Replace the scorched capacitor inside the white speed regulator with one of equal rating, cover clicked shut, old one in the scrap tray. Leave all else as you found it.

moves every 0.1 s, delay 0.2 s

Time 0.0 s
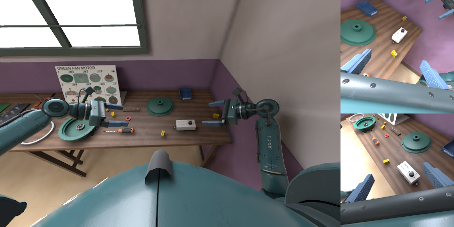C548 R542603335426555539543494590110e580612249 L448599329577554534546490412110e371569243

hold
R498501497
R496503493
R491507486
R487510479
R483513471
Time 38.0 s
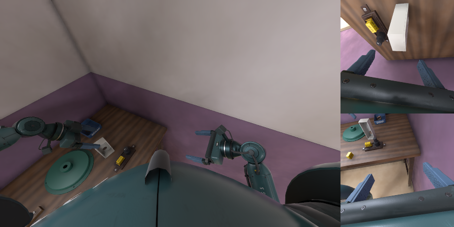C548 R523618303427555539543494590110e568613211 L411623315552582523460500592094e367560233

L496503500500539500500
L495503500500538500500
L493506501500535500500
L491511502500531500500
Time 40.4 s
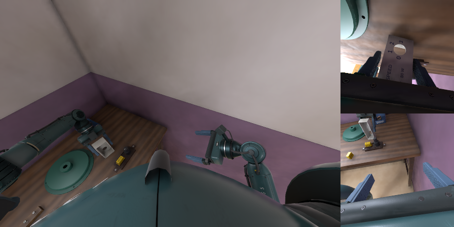C548 R523618303427555539543494590110e568613211 L411651312545581463563500578070e386581261

L500500500500500500460
L500500500500500500490
L500500500500500500490
L500500500500500500490
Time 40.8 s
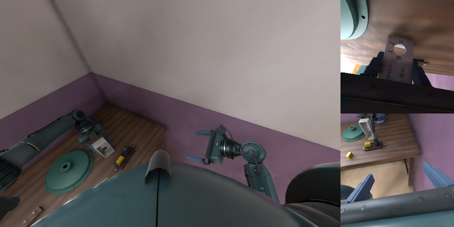C548 R523618303427555539543494590110e568613211 L411651312545581463563500578057e386581261

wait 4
L500493500502501500500
L500487500505503501500
L500484500510506502500
L502486500513509503500
L503489501518512504500
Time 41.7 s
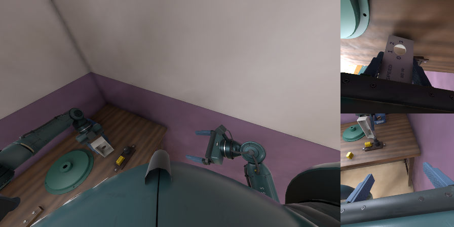C548 R523618303427555539543494590110e568613211 L411646312542585468566495575057e382579258

L503491502522513504500
L503492502523514504500
L504493502523515505500
L505493502524515505500
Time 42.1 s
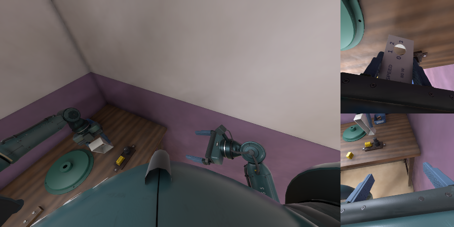C548 R523618303426555539543494590110e568613211 L412642313532594488580480557057e376574248

L506493502524515505500
L507493501524515505500
L509494501524515505500
L513495499524515505500
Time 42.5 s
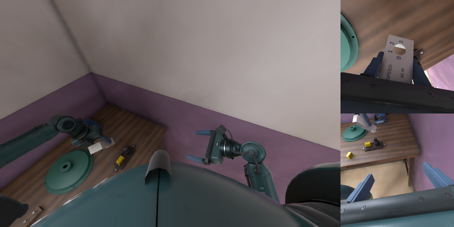C548 R523618303426555539543494590110e568613211 L414639314524596516592472529057e370568239

L518496497524515505500
L522497495524515505500
L524498495524515505500
L524499495524515505500
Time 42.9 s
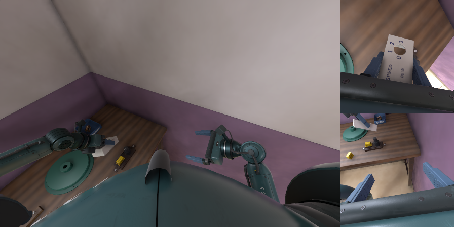C548 R523618303426555539543494590110e568613211 L421637313523587544597476498057e368563231

L524499495524515505500
L523498495523515505500
L521499495522514504500
L516505496517510503500
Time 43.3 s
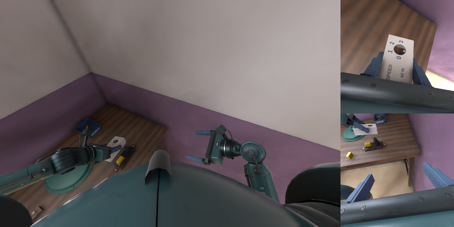C548 R523618303427555539543494590110e568613211 L431637311529569566595489470057e368566225

L512512497511506502500
L507520498506503502500
L503526499502501501500
L501524500
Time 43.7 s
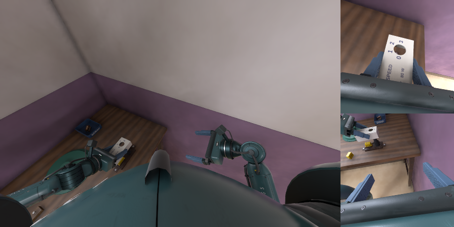C548 R523618303427555539543494590110e568613211 L437642309534558574591499459057e373575219

L500518500
L500510499
hold
hold
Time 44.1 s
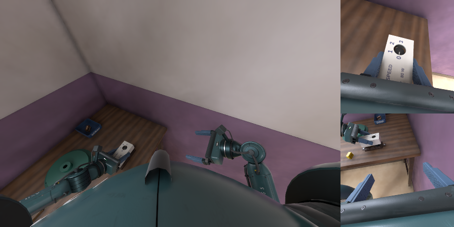C548 R523618303427555539543494590110e568613211 L437650309534558574591499459057e376581217

hold
L500501501500501500500
L500502502500502501500
L500505501
L500508501
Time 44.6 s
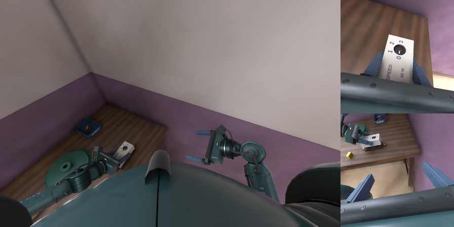C548 R523618303427555539543494590110e568613211 L437650309535558573590500457057e376581218

L500510500
L500509500
L500509499
L499510499
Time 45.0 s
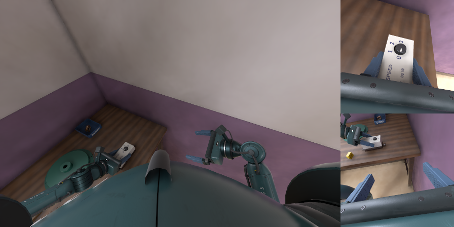C548 R523618303427555539543494590110e568613211 L437653310535558573590500457057e378583218

L499513499
L499515499
L499516499
L499515499
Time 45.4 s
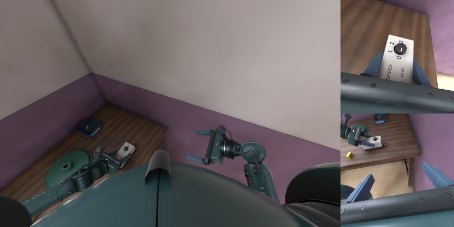C548 R523618303426555539543493590110e567613211 L437654310536557574590500457057e378584219

L499512498
L499508498
L499505498
L500502499
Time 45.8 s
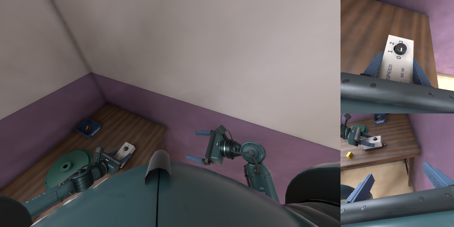C548 R523618303426555539543494590110e567613211 L437653310536557574590500457057e378584218

hold
hold
L499499500
hold
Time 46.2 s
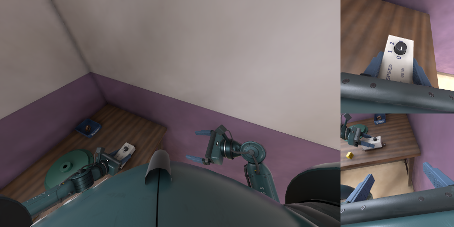C548 R523618303427555539543494590110e568613211 L437654309535558573590500457057e378583218

hold
hold
L500501500
L501502500
L501504500
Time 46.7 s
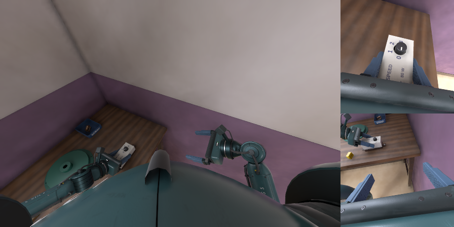C548 R523618303427555539543493590110e568613211 L437654309535558573590500457057e378583218

L500505499
L500507499
L500509499
L500511499
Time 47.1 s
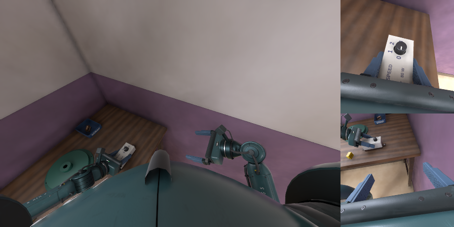C548 R523618303427555539543493590110e568613211 L437655310535557574590500457057e379584218

L500513499
hold
hold
L500508500
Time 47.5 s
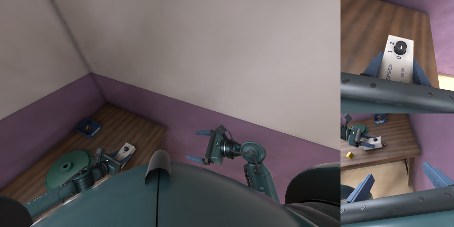C548 R523618303426555539543493590110e567613211 L437655310535557574590500457057e379585218

L500504500
L500501500
L500498500
L500497500
hold
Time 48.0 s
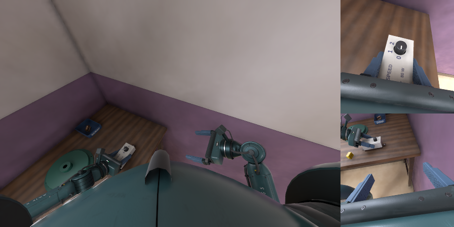C548 R523618303427555539543494590110e568613211 L437655309535557574590500457057e379584217

hold
L500500500500500500500
hold
hold
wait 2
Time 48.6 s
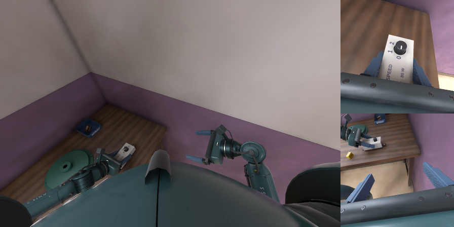C548 R523618303427555539543494590110e568613211 L438655309535558574590500457057e378584217

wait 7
L500500500500500500523
hold
hold
hold
hold
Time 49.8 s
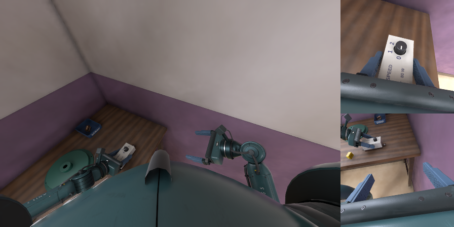C548 R523618303427555539543494590110e568613211 L437655309535558574590500457074e378584217

L499494498499500500500
L498486496
L497478493499500500500
L495472488
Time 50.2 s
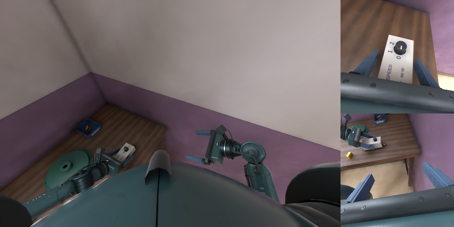C548 R523618303427555539543494590110e568613211 L437653309535558573590500457080e377581218

L490469480
L487469473
L487473472
L489479475500500500500e489460493
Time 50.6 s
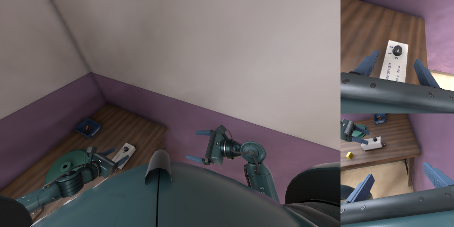C548 R523618303426555539543494590110e568613211 L434641302535559573590499457080e370567213

L491485480e491464503
L494490487e494474507
L498495493e497487504
Le499496502
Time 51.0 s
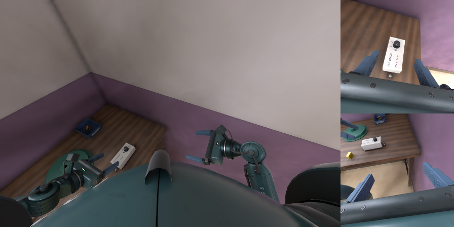C548 R523618303426555539543494590110e568613211 L429632292535559573590500457080e366552213

hold
hold
hold
L500500500
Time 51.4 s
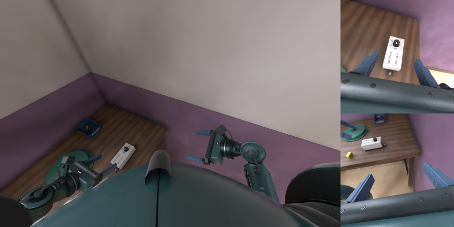C548 R523618303427555539543494590110e568613211 L429632291535559573590500457080e366551214

hold
hold
hold
hold
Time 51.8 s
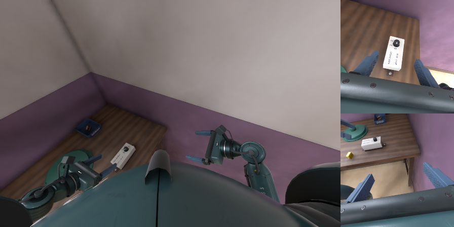C548 R523618303427555539543494590110e568613211 L429632291535559573590500457080e366551214

hold
hold
hold
hold
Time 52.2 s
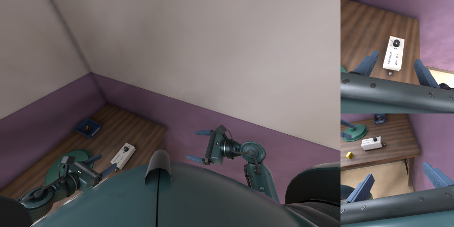C548 R523618303427555539543494590110e568613211 L429632291535559573590500457080e366551214

done
